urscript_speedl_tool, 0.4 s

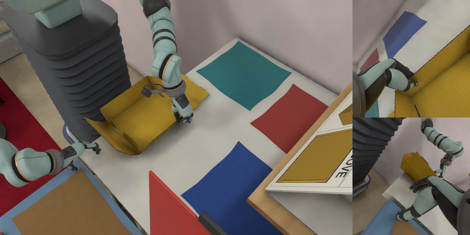R -282 754 388, 13 98 14, 70 -19 68, 66, tips 12 0 105, 18 78 106, 3 78 105. L 0 738 520, -17 97 17, -74 -24 63, 0, tips 12 -35 104, 18 -43 105, 2 -45 105. Base. Camera 780, -1 81 58, 100 1 0

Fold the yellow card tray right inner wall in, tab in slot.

speedl(in_tool([0.000, 0.000, 0.000, 0.00, 0.00, 0.00]), a=5) # right
rq_move(47) # right
set_thumb([0.000, 0.000, 0.000]) # right
set_index([0.000, 0.000, 0.000]) # right
set_middle([0.000, 0.000, 0.000]) # right
speedl(in_tool([-0.001, 0.004, 0.008, 0.17, 0.02, -0.02]), a=5) # left
rq_move(254) # left
set_thumb([0.000, 0.000, 0.000]) # left
set_index([0.000, 0.000, 0.000]) # left
set_middle([0.000, 0.000, 0.000]) # left
set_base([0.000, 0.000, 0.000])
